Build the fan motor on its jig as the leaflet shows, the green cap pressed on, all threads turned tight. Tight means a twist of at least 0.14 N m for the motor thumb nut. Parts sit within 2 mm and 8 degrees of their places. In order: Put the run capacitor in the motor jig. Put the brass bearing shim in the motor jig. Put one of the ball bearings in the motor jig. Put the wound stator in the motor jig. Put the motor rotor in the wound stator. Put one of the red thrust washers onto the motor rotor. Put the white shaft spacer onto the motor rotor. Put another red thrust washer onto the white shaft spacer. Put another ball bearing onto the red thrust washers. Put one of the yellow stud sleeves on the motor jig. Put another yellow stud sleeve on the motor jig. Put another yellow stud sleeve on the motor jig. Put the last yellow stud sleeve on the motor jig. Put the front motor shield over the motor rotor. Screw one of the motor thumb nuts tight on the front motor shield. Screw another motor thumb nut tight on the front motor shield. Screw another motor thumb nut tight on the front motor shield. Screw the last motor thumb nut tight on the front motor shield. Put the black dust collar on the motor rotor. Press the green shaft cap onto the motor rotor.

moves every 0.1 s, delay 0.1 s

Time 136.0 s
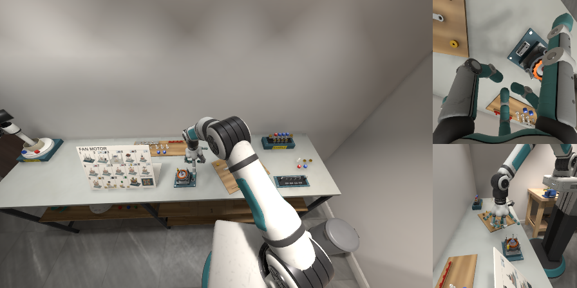C550 R470707388499600500404499528021t500481633i606465635m511515632r489515632l388464630e511578321

R554508513500506500500i504499497
R554508513500507500500i505499496
R553508512500507499500i504499496
R553508512500507499500
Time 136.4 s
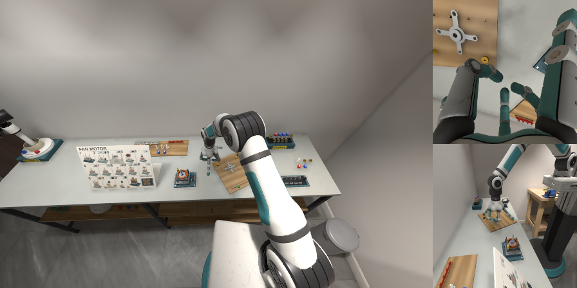C550 R493711394500600500407500538021t500481633i610464632m511515632r489515632l387463629e522577326

R553508512500506500500
R554507512500506500500
R554507513501506500500
R554508513501506500500
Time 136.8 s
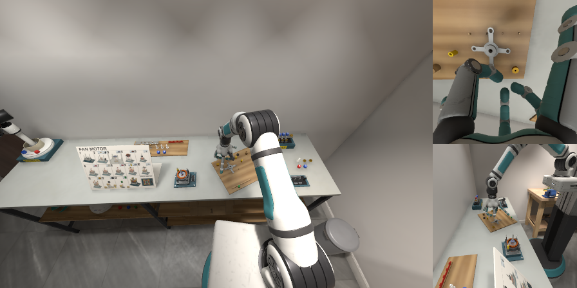C550 R516715400500600500411500546021t500481633i613464629m511515632r489515632l387463629e533579331

R553509512500505499500
R551510512500504499500
R543518510500503500500
R532525507501502500500
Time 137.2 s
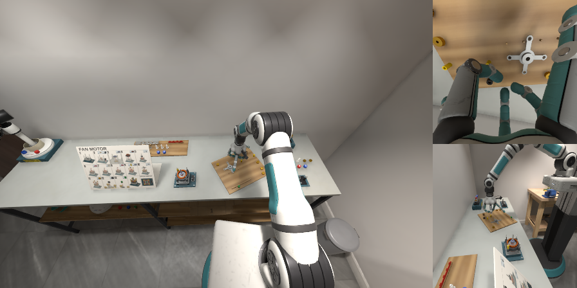C550 R539719406500600500415500553021t500481633i613464629m511515632r489515632l387463629e545584335

R517523503
R506516501
R501508499
R501501499500501500500
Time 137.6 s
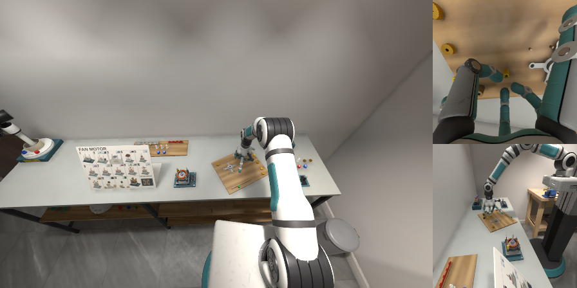C550 R547729409500600500416500554021t500481633i613464629m511515632r489515632l387463629e549592338

hold
R501499499
hold
hold
hold
